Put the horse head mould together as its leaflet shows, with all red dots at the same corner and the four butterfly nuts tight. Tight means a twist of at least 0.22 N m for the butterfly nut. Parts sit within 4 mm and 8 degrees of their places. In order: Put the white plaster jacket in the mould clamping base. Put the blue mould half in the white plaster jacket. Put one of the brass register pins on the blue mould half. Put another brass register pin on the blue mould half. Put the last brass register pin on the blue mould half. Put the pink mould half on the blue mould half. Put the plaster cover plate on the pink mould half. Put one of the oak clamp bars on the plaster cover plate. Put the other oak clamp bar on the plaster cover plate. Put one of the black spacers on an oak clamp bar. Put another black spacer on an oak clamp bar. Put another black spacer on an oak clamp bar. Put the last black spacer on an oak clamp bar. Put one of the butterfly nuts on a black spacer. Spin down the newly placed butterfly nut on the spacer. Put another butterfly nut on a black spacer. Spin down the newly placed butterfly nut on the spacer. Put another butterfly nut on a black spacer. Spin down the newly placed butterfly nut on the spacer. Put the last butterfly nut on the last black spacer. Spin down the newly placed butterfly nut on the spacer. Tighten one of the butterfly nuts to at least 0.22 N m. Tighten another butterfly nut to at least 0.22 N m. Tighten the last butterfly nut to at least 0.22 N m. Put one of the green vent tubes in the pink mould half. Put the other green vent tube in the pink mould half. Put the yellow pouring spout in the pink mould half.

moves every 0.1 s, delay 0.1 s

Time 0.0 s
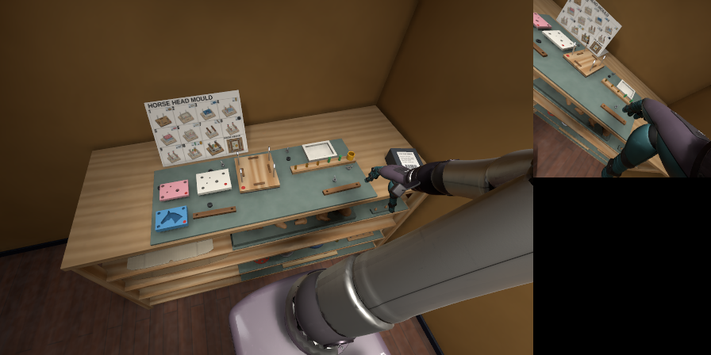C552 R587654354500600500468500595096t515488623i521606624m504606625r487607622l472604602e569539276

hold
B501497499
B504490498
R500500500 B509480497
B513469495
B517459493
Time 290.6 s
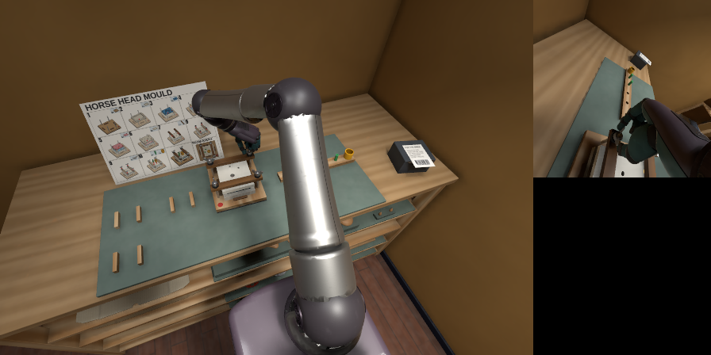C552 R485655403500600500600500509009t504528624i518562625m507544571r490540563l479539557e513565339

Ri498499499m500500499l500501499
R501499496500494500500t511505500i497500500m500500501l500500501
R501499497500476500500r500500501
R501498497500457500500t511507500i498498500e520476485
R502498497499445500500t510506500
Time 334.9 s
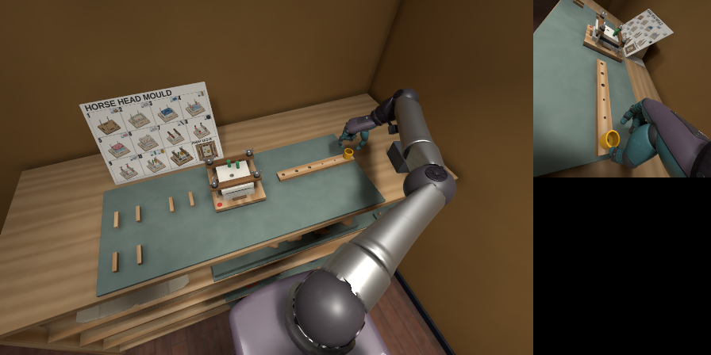C552 R581666417500600500402500522029t515516625i515578626m506543574r490540566l479539559e590611329

hold
R499499498500500500500
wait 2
R499502499
R499506499e500509499
R499508499e500510499
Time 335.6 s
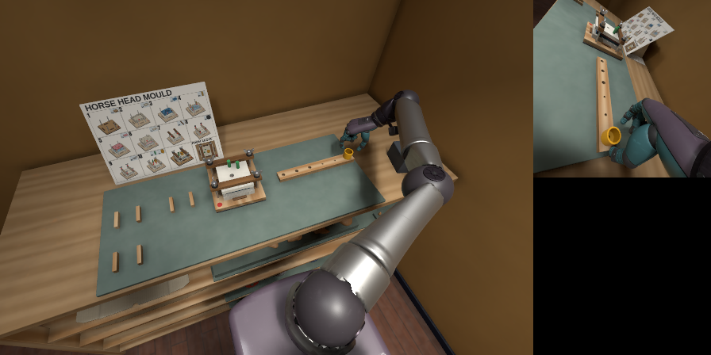C552 R581667417500600500403500522029t515516625i515578626m506543574r490540566l479539559e590612329

R499508498e500506501
R500507499e499504500
R500509499
R499509499
R499510498
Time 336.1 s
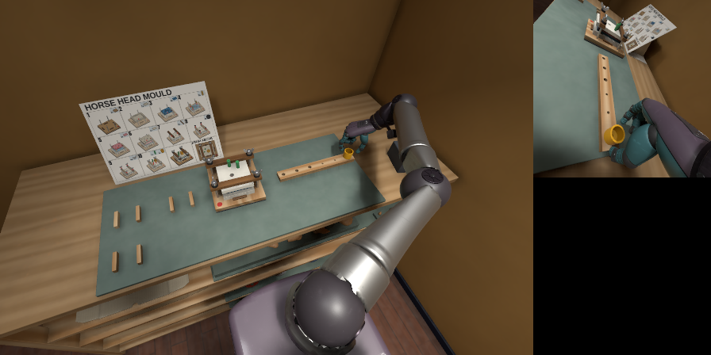C552 R581670417500600500403500522029t515516625i515578626m506543574r490540566l479539559e591614329

R499507498
hold
hold
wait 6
Rt500505500i500495500
hold
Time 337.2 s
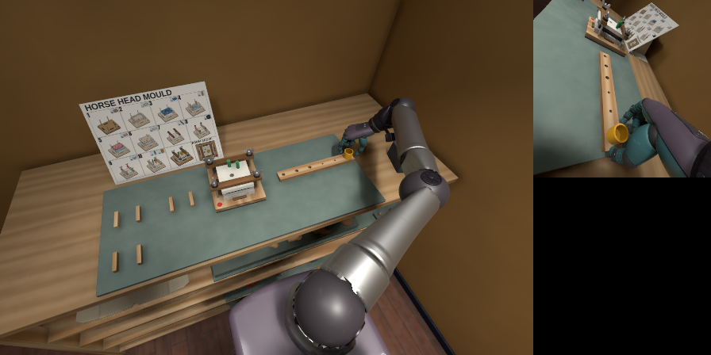C552 R581673417500600500403500522029t515516625i515577626m506543574r490540566l479539559e591616329

Rt500505500i500494500
Rt500505500i500494500
R499499499t500504500i500494500
Rt500505500i500494500
Rt500501499i500498499
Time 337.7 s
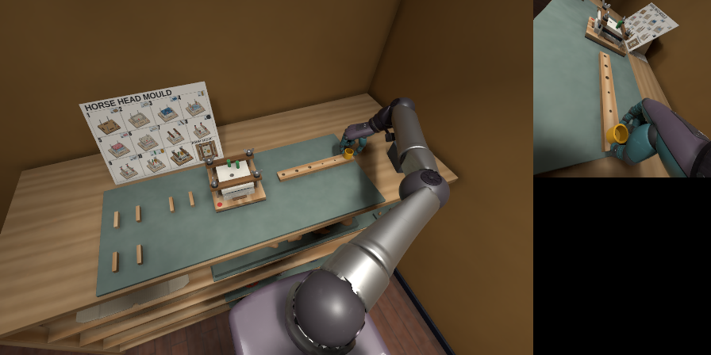C552 R581673417500600500403500522018t515523625i515569626m506543574r490540566l479539559e591616329

Rt501506498i501494498m500500499r500500499l500501499
Rt501510497i501490497m500500497r500500497l501500497
Rt501511498i501490498
R499495498m500500497r500500497l501501497
R499487498m500500497r500500497l501501497
